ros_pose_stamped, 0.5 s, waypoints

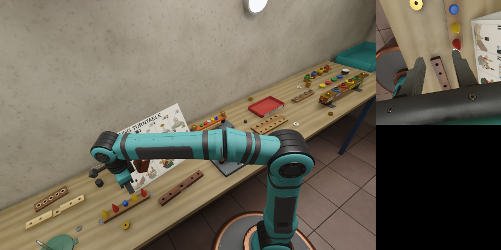R -99 588 186, 0 -1 -100, 58 81 0, 42. Base. Camera -401 145 840, 69 34 -64, 36 -93 -11
pose: {position: {x: -0.0989, y: 0.5879, z: 0.1864}, orientation: {x: 0.306, y: 0.952, z: -0.002, w: 0.003}}
gripper: {position: 0.0416}
base: {forward: 0.0000, left: 0.0000, turn_left: 0.000}

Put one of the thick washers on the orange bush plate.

pose: {position: {x: -0.2218, y: 0.7544, z: 0.1319}, orientation: {x: 0.221, y: 0.975, z: -0.002, w: 0.002}}
